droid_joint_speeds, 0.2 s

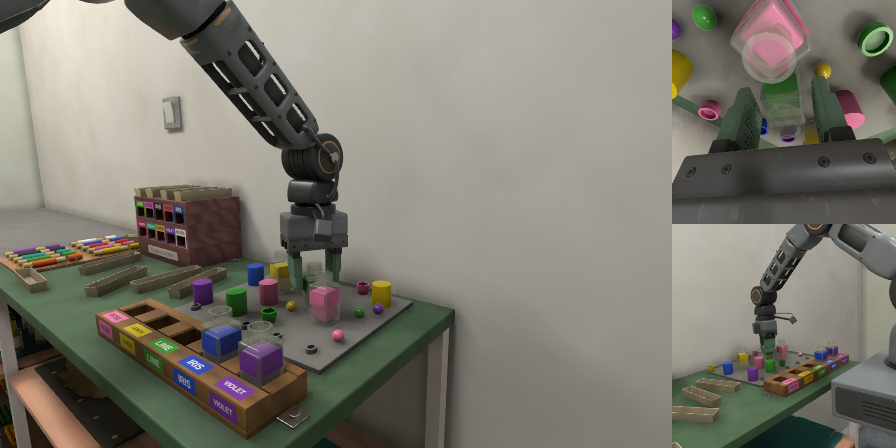R joints 3 45 87 0 48 -63, 579 -25 60, 0 0 -100, -87 50 0, 49. Torso joints 509. Base. Camera 143 -418 250, 77 61 -18, 62 -78 -1

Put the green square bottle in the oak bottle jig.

[0.00, 0.00, 0.00, 0.00, 0.00, 0.00, 0.89, 0.000, 0.000, 0.000, 0.00]
